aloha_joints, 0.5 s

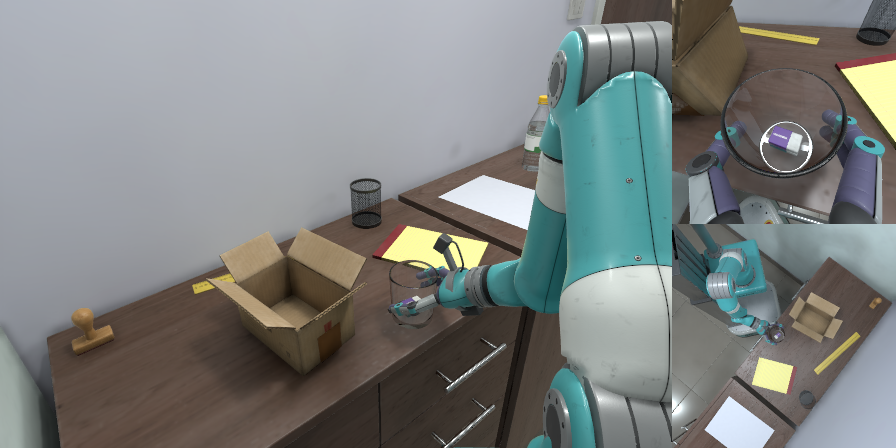R joints 99 37 141 98 69 -106, 179 -366 49, 69 -53 -50, -61 -80 0, 80, tips 0 -48 122, 10 46 123, -10 46 123. Torso joints 513. Camera 249 196 503, 8 -87 -49, -100 -5 -7
[1.720, 0.639, 2.457, 1.719, 1.206, -1.858, 0.75, 0.000, -0.048, 0.122, 0.010, 0.046, 0.123, -0.010, 0.046, 0.123, 0.513]

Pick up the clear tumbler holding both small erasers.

[1.720, 0.640, 2.457, 1.718, 1.206, -1.858, 0.55, 0.000, -0.033, 0.122, 0.010, 0.031, 0.122, -0.010, 0.033, 0.122, 0.513]
